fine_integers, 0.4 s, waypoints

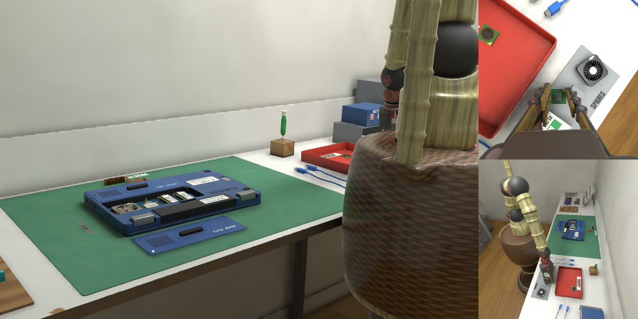R 356 -362 31, 5 -22 -97, -79 -60 10, 33. Base. Camera -498 965 448, 74 -61 -27, -63 -78 2
35561,-36195,3107,26530,-12989,2153,3344,0,0,0

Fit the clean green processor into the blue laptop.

35594,-35778,7920,26696,-12611,2167,3082,18,6,-1
